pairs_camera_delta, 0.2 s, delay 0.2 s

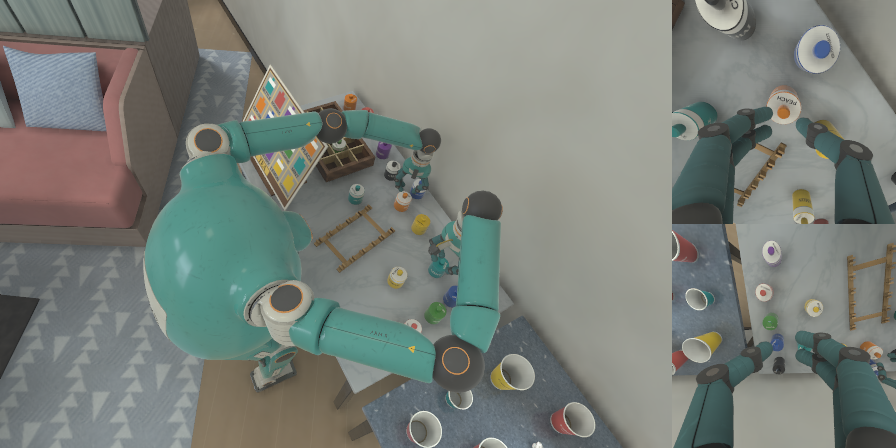R 267 95 984, -9 53 84, -48 -77 43, 25, tips 0 -21 145, 12 20 147, -12 20 147. L 249 -124 1372, -10 51 85, 93 36 -11, 25, tips 0 22 145, 12 -20 147, -12 -21 147. Base. Camera 1970, 9 -52 -85

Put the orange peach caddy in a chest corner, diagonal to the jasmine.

R: position x=+0 y=+1 z=+0 thumb thumb_x=+0 thumb_y=-1 thumb_z=-1 index index_x=+0 index_y=+0 index_z=+0 middle middle_x=+0 middle_y=+0 middle_z=+0 | L: position x=+1 y=+11 z=+14 rotation rx=+0.1 ry=+0.0 rz=-0.1 grip=-1 thumb thumb_x=+0 thumb_y=+0 thumb_z=+0 index index_x=+0 index_y=+0 index_z=+0 middle middle_x=+0 middle_y=+0 middle_z=+0 | base forward=+0 left=+0 turn_left=+0.0
